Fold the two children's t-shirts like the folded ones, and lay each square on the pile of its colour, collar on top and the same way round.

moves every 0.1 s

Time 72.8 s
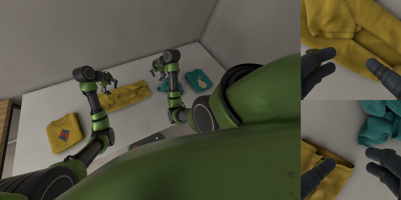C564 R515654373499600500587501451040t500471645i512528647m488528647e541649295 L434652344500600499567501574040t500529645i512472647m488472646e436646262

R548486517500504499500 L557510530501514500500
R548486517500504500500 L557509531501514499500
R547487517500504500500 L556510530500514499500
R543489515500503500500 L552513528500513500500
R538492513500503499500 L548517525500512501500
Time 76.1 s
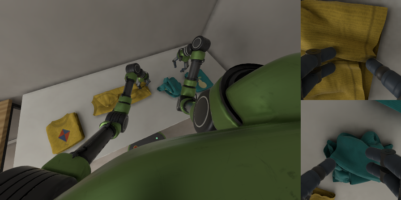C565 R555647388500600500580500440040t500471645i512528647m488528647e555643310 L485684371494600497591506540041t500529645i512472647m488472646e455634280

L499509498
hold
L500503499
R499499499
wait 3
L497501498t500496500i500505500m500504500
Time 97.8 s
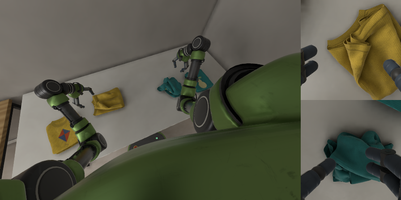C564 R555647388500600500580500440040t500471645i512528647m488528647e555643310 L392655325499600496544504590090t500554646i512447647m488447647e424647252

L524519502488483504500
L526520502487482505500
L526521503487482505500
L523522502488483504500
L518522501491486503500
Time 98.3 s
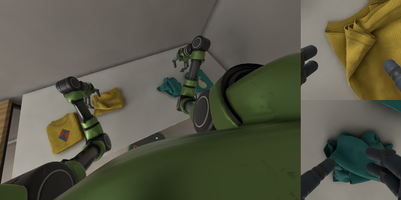C564 R555647388500600500580500440040t500471645i512528647m488528647e555643310 L401662325496598480523520595090t500554646i512447647m488447647e430648252

L512521500494490502500
L506521498
L503521498
L500521497
L500521497
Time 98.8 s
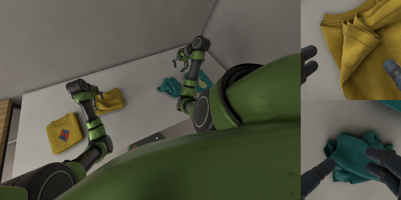C564 R555647388500600500580500440040t500471645i512528647m488528647e555643310 L404672325497597474514526596090t500554646i512447647m488447647e433649250

L499520496
L499516494
L498510490
L498504487
L498501485
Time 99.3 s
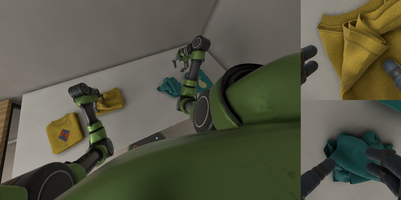C564 R555647388500600500580500440040t500471645i512528647m488528647e555643310 L403677322496597475514525596090t500554646i512447647m488447647e434651246

L498501484
L498500484
L497500484
L497500484
L497500484
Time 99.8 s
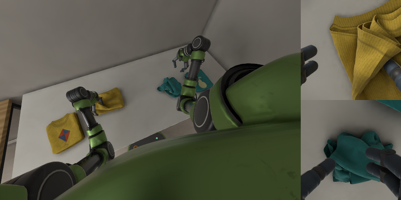C564 R555647388500600500580500440040t500471645i512528647m488528647e555643310 L402677317497597475514525596090t500554646i512447647m488447647e436652242

L498499484
L498499483
L498499483
L498499486
hold
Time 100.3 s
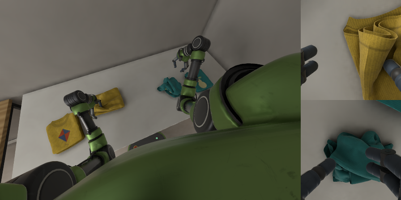C564 R555647388500600500580500440040t500471645i512528647m488528647e555643310 L402677311496597475514525596090t500554646i512447647m488447647e437653237

hold
hold
hold
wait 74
L498499494
L497499489
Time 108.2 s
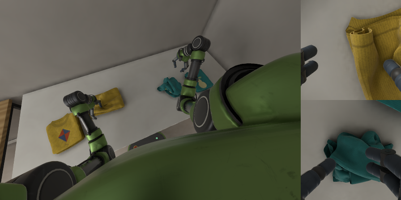C564 R555647388500600500580500440040t500471645i512528647m488528647e555643310 L401677310496597475514526596090t500554646i512447647m488447647e437653237

L497499485
L497499484
L497499484
L496499484
L496499484
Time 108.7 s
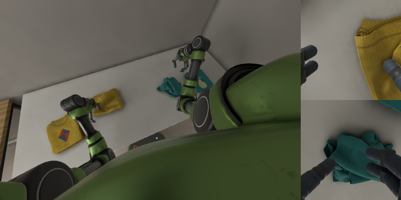C564 R555647388500600500580500440040t500471645i512528647m488528647e555643310 L400677304496597475514525596090t500554646i512447647m488447647e439653233

L496499484
L497499484
L497499484
L497499484
L497500483
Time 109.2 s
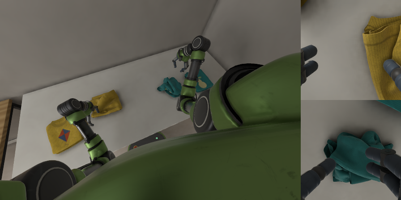C564 R555647388500600500580500440040t500471645i512528647m488528647e555643310 L399676299497597475514525596090t500554646i512447647m488447647e440654229

L497500483
L497499483t500500499
L498496484
L499492484
L499489486500501500500
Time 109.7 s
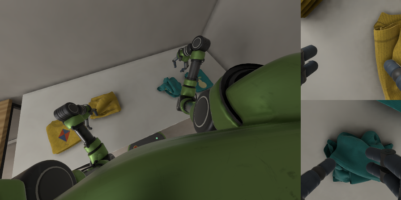C564 R555647388500600500580500440040t500471645i512528647m488528647e555643310 L398676293497597475514525596090t500554645i512447647m488447647e443654226

L500486491501502500500
L504484502504504499500t500500501
L508483515506506498500
L511482524508507498500
L513482529509508498500
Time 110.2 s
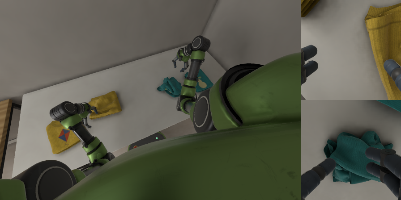C564 R555647388500600500580500440040t500471645i512528647m488528647e555643310 L400670295496598480520520596091t500554646i512447647m488447647e442654227

L513483530510508497500
L513482530510508497500
L513482530510509497500
L513482530510509497500
L512483531509511497500
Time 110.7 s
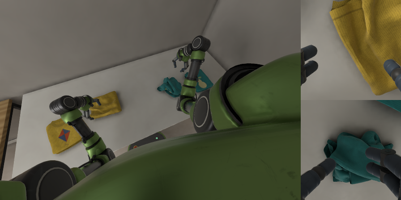C564 R555647388500600500580500440040t500471645i512528647m488528647e555643310 L406662308499600495533506594091t500554646i512447647m488447647e438653233

L511484533507513498500
L509484537505516498500
L508485539503519499500
L507485541501522499500
L506485542501523500500
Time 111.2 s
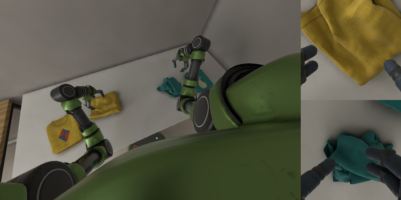C564 R555647388500600500580500440040t500471645i512528647m488528647e555643310 L409656323500600500554500584091t500554646i512447647m488447647e433651244

L506485542500523500500
L506486540500522500500
L504489529500516500500
hold
L501497505
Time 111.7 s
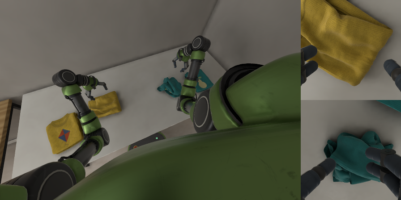C565 R555647388500600500580500440040t500471645i512528647m488528647e555643310 L411652336500600499572501570091t500554646i512447647m488447647e428645259

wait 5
L500500499
hold
hold
R500498499 L499499499
R500494499e499495500 L499495499e499495500
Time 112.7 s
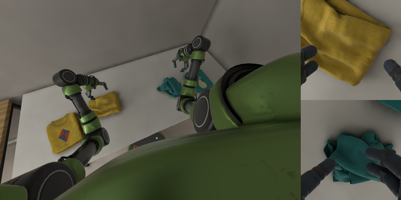C564 R555647388500600500580500440040t500471645i512528647m488528647e555643310 L411652336500600500572500569091t500554646i512447647m488447647e428645259

R500488499e499489500 L499489499e499489500
R500481499e499481500 L500481499e500481500
R500474499e499475500 L500474499e499475501
R500468498e500471502 L500468498e499471502
R500465499e500470503 L500465499e498470503
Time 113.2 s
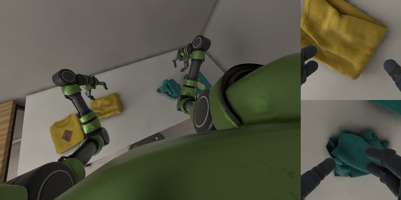C564 R555646388500600500580500440040t500471645i512528647m488528647e555644310 L411652336500600500572500569091t500554646i512447647m488447647e428646259

R499467499e500470502 L500467499e499470502
R499467499e500470502 L500468499e499470502
R499469499e500470501 L500469499e499470501
R500469499e500470501 L500469499e499470501
R500469498e500471501 L500470499e499470501
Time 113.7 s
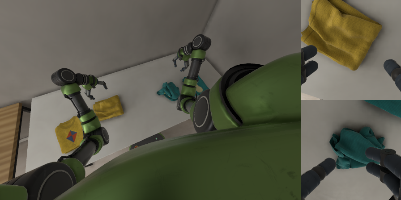C564 R555645388500600500580500440040t500471645i512528647m488528647e555644311 L411650336500600500572500569091t500554646i512447647m488447647e427646260

R500471498e500471500 L500471498e500471500
R500471498e499471500 L499472498e500471500
R500471499e499471500 L499471498e499471500
R500470499e500471501 L499471499e499471501
R500470499e500471501 L500471499e499471501
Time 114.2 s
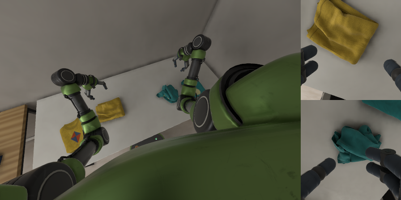C564 R555645388500600500580500440040t500471645i512528647m488528647e555644311 L411650336500600500572500569091t500554646i512447647m488447647e427646260

R500471499e499472500 L500472499e500471500
R500472499e499471500 L500472499e500471500
R500471499e499471500 L500471499e500471500
R499471498e499471500 L500471499e499471501
R499471498e499472500 L500471498e500471500
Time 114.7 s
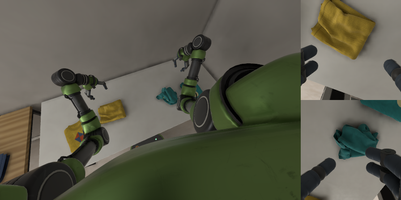C564 R555646388500600500580500440040t500471645i512528647m488528647e555644310 L411651336500600500572500569091t500554646i512447647m488447647e427646260

R499474498e499472498 L500475498e500472499
R500480499e499476497 L500480498e501475497
R500487499 L499487499
hold
hold
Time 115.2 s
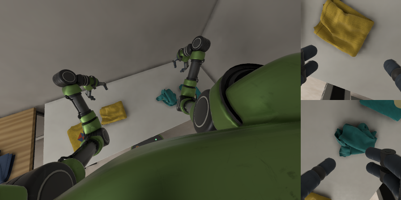C564 R555647388500600500580500440040t500471645i512528647m488528647e555643310 L411652336500600500572500569091t500554646i512447647m488447647e428646259

hold
L500499499 B500501500
B502510501
L500499498 B505525502
B509541502
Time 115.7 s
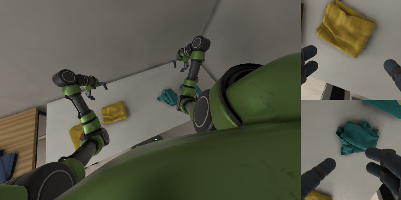C565 R553648388499600499580501440040t500471645i512528647m488528647e553643309 L409652336499600500572501569091t500554646i512447647m488447647e426645259

B511551503
B512555503
B511551504
B509540503
B505523502
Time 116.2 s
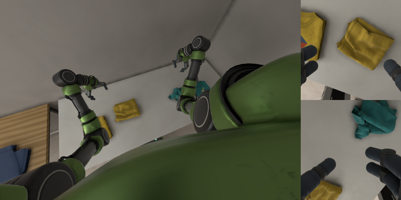C564 R556646388501600500580499440040t500471645i512528647m488528647e561643310 L413653336501600500572500569091t500554646i512447647m488447647e433645260

hold
hold
hold
hold
hold
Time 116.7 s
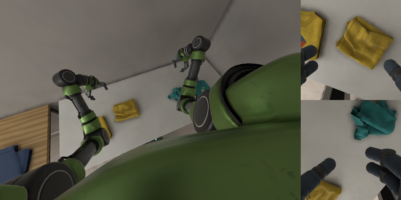C565 R554648388499600500580500440040t500471645i512528647m488528647e553643309 L410652336499600500572501569091t500554646i512447647m488447647e426645259

hold
hold
hold
hold
hold
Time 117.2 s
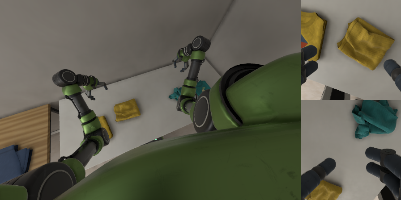C564 R555647388500600500580500440040t500471645i512528647m488528647e555643310 L411652336500600500572500569091t500554646i512447647m488447647e428645259

hold
hold
hold
R485511487500496500500 L507511502500501500500t500497500i500502500m500503500
R473524476500491500500 L516522506500502500500t500489500i500510500m500511500
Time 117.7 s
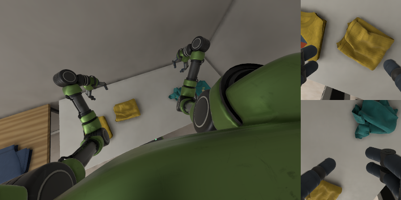C565 R553649387500600500581500442040t500471645i512528647m488528647e555643309 L412654337500600500573501569088t500553646i512448647m488448647e428645259

R462535465500487500500 L524532510500504500500t500489500
R458538462500486500500 L526535511500504500500t500489500i500511500m500511500
R456539461500486500500 L526536512501504500500t500489500i500511500m500512500
R455539461500486500500 L526536512501504500500t500488500i500511500m500512500
R455539461500485500500 L526536512501504500500t500488500i500512500m500512500
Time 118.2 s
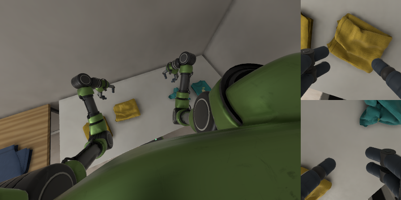C564 R536664373500600500591500458040t500471645i512528647m488528647e548650292 L422668342500600499576501565054t500535646i512464647m488466647e433648256

R456539461501485500500 L526536512501504500500t500496499i500503499m500503499
R456540461500485501500 L527536511501504500500t500488497i500510498m500510498
R456540461500486501500 L527536511501504499500t500498499i500502499m500502499
R456540461500486501500 L527536511500504499500t500490498i500508499m500508499
R456539461500486500500 L526536512500504500500t500503502i500500501m500499501
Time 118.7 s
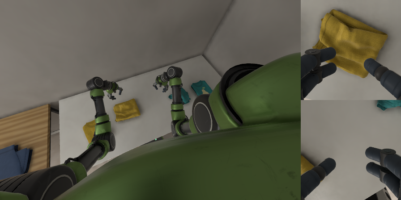C564 R519680358500600500597500477040t500471645i512528647m488528647e545654275 L433682347500600500580500560035t500525644i512473646m488474646e437648255

R456539462500485500500 L526536512500504500500t500503501i500500501
R456540462500485500500 L526536512501504500500
R457540462500485501500 L526536512501504500500
R457540462500486501500 L526535512501504500500
R458538464500486501500 L525534511501504500500
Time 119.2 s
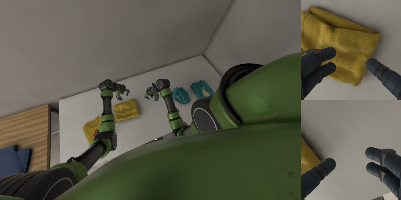C564 R501696343501600500600499497040t500471645i512528647m488528647e547654263 L443697352500600500583500556040t500529645i512472647m488473647e439648257

R459536467500487501500 L524534510501504500500
R462533472500487501500 L521532509501504500500
R464531477500488501500 L519530508500504499500
R466530481500489501500 L517528507500504499500
R466529483500489501500 L516528506500504499500
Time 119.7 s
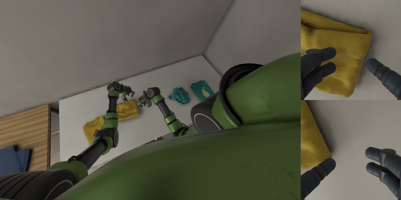C564 R487709334500600500599500514040t500471645i512528647m488528647e549654262 L451709356500600499586500551040t500529645i512472647m488473647e441647260

R466528483500489500500 L516528507501503500500
R467528484500489500500 L516528506501503500500
R467528484500489500500 L516528506501504500500
R469527485500490501500 L515526506
R477519488 L511519504500503500500
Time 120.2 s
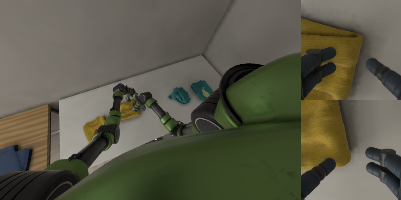C564 R474720328501600500596499528040t500471645i512528647m488528647e546654267 L457721359500600500588500547040t500529645i512472647m488473647e443644266

R486510493500496501500
hold
hold
hold
hold
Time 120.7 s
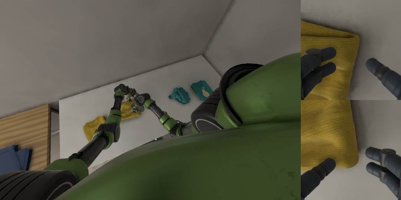C564 R471722327500600500595500531040t500471645i512528647m488528647e545654268 L458722359500600500589500546040t500529645i512472647m488473647e443643268

hold
hold
R501500500
hold
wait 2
R501505499500500502500 L500505499500500502500
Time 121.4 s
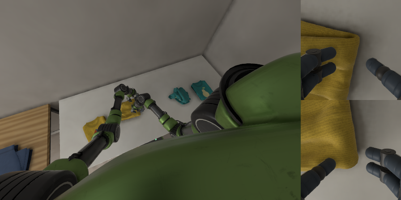C564 R472722327500600500595500531040t500471645i512528647m488528647e545654268 L458722359500600500589500546040t500529645i512472647m488473647e443643268

R500510499499500504500 L500510499499500504500
R501514499498500506500 L501514499498500506500
R500515499498500506500 L501514499497500506500
R501516499497500507500 L501515499497500507500
R500516499497500507500 L500516499497500507500
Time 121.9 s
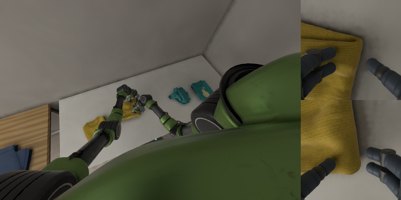C564 R471728327492600497595508530040t500471645i512528647m488528647e545654268 L458728359492600496588508546040t500529645i512472647m488473647e445641271

R500516498497500507500 L500516499498500507500
R500515499498500506500 L500515499498500506500
R500510499
L500505499
R500502499500500501500
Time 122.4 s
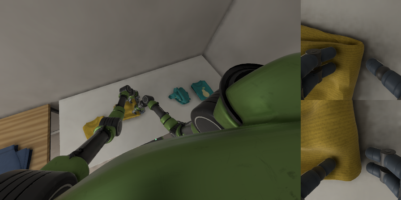C564 R471732327486599494594515530040t500471645i512528647m488528647e544654268 L458733359486599494588515546040t500529645i512472647m488473647e446639275

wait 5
R500499499 L501499499
hold
hold
hold
hold
R500502499 L500501499
R500504499 L500503498
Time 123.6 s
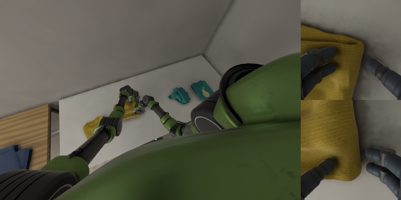C564 R471733327486599494594515530040t500471645i512528647m488528647e544654268 L458733359486599494588515546040t500529645i512472647m488472647e446638275

R500506499 L501504498
R500506499 L501505499
hold
R500502498
hold
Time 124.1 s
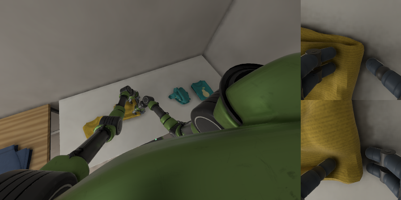C564 R471735326486599494594515530040t500471645i512528647m488528647e544654269 L458735359486599494588515546041t500529645i512472647m488472647e447638277

L500500498
hold
Rt500500501
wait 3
Lm500499500
Li500500499
hold
hold
Rt500500499
Rt500506499i500495500m500495500 Lt500496500i500504500m500505500
R498499499 L498499498i500503501
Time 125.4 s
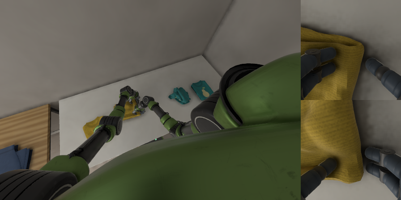C564 R471735326486599494594515530036t500473645i512526647m488526647e544654269 L458735359486599494588515546038t500528645i512473646m488473647e447638277

R496499498t500505500i500495500m500495500 L496499497t500496500i500503501
R495499498t500504500i500495500m500495500 L495499497t500496500i500504500m500505500
R495499497t500504500i500495500m500495500 L496499497t500496500i500505500m500505500
R496499498t500504500i500495500m500495500 L496499497t500496500i500505500m500505500
R496499498t500504500i500495500m500495500 L496499497t500496500m500505500
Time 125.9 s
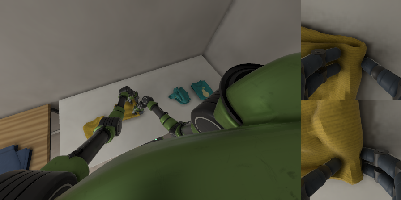C564 R470734326486599494594515530023t500479645i512519647m488520647e544654269 L456734358486599494588515546026t500522645i512479646m488480646e446639275

R496499498t500504500i500495500m500495500 L496499496t500496500i500504500m500505500
R495499498t500504500i500495500m500495500 L496499497t500496500i500504500m500505500
R495499498t500504500i500495500m500495500 L496499497t500496500i500504500m500505500
R496499498t500505500i500494500m500494500 L496499497t500496500i500504500m500505500
R496499498t500505500i500494500m500494500 L496499497t500496500i500504500m500505500
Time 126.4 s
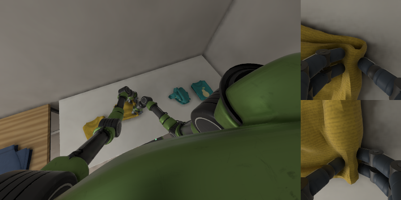C564 R468734326486599494594515530013t500484646i512513647m488514647e543654270 L455734357486599494588515546015t500517645i512484646m488486647e445640274

R496499497t500505500i500494499m500494499 L496499497t500495500i500504500m500505500
R496499497t500506500i500493499m500493499 L496499497t500495500i500504500m500505500
R496499498t500506499i500493499m500493499 L496499497t500495500i500504500m500506500
Rt500502499i500493499m500493499 Lt500494499i500505500m500506499
Ri500492499m500492499 Lt500499499i500505500m500507499
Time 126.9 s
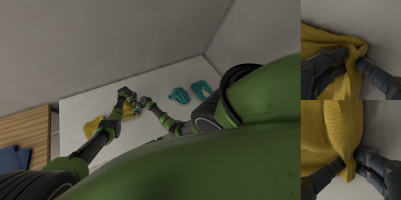C564 R467734325486599494594515530007t500485647i512510648m488510648e543654270 L454734357486599494588515546009t500514646i512488647m488489648e445640273

Ri500492499m500492499 Lt500499499i500506500m500508499
R500500499i500492499m500492499 Li500506499
Rt500506498i500494498m500495498 Li500507499m500508498
Rt500517493i500487493m500487493 Lt500498499i500507499m500503498
Rt500526487i500480489m500480489 Li500507499
Rt500530484i500477487m500477487 Lt500498499i500507499
